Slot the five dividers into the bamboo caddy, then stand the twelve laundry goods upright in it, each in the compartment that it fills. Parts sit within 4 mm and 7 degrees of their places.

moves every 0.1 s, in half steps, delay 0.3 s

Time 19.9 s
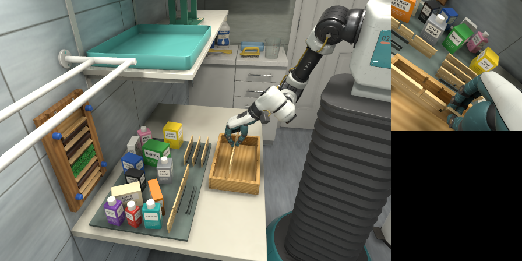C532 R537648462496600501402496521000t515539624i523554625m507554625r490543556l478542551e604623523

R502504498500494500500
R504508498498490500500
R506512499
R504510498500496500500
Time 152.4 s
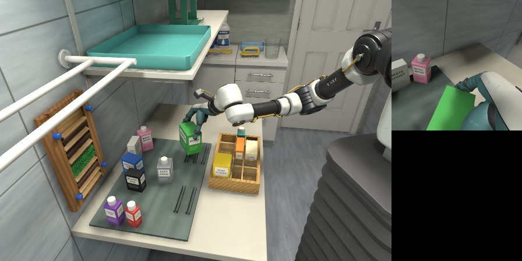C532 R498635468456589489469497595088t515496625i524601626m506598625r490541557l478542551e603607470

R606508509502546499500
R572524505502532499500
R541532502502518499500
R516524500
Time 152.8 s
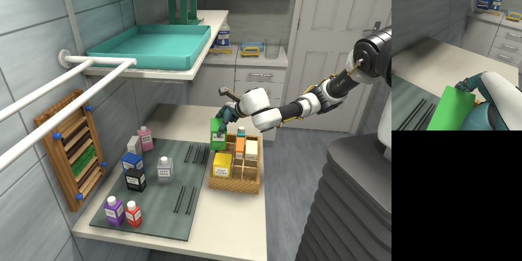C532 R524632470452588509509495599088t515496625i524601626m506598625r490543556l478542551e616606471

hold
hold
hold
R499496496
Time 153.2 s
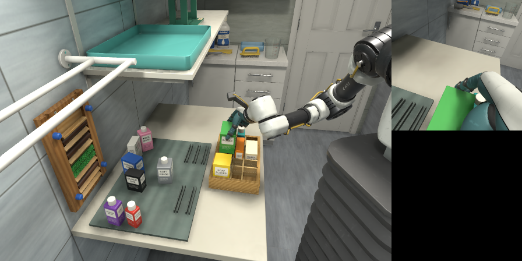C532 R532638471454587515520494598088t515496625i524600626m506598625r490543556l478542551e623610467

hold
R498496494501502504500
R497494490505504509500
R495498488505504509500
R497506490
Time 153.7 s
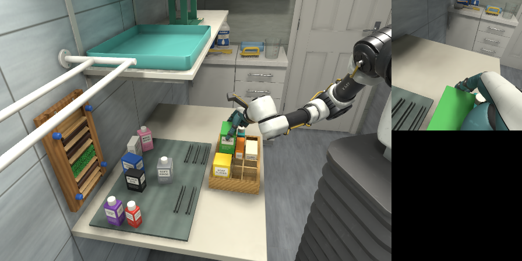C532 R532638471454588515520494598088t515496625i524600626m506598625r490543556l478542551e623610467

R498510494
R500510497
R500506497
R502502493
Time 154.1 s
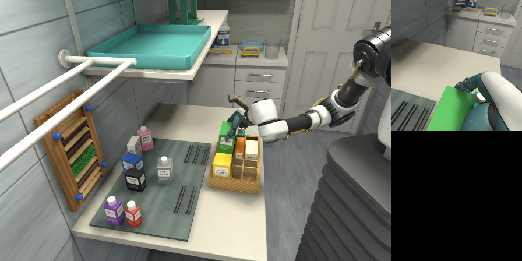C532 R532638470451585518523493597088t515496625i524600626m506598625r490543556l478542551e624614461

R502500490
R504498489
R501502494496500498500
R496506498493500495500
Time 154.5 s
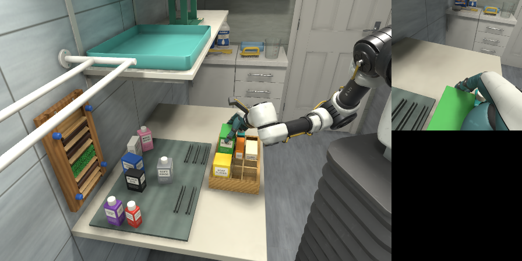C532 R532640470451585518523493597088t515496625i524600626m506598625r490543556l478542551e625615459

R494504502495500494500
R494500499496500495500
hold
R499496496
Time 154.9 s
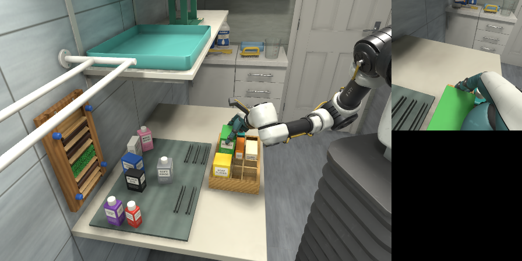C532 R532641469452586516523495597088t515496625i524601626m506598625r490543556l478542551e625615459

hold
hold
hold
R499498496
R498498494
